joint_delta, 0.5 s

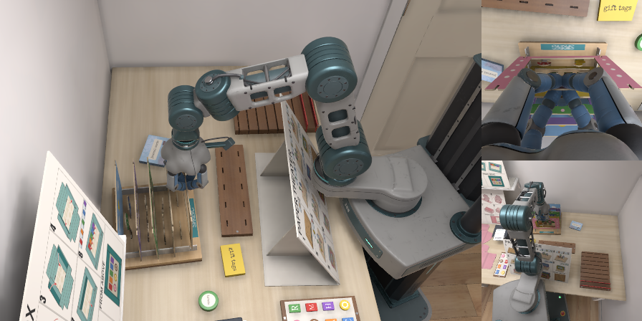R joints 25 -8 12 105 -1 63 -49, 558 -181 991, 1 0 -100, 85 52 1, 3, tips 0 -10 157, 11 0 156, 0 11 156, -12 0 156. Torso joints 588. Base. Camera 776 471 2017, -29 -52 -80, -91 40 7

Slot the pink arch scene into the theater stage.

R499502503507500490509497t500518490i474499482m499474483r527500481 B500500500
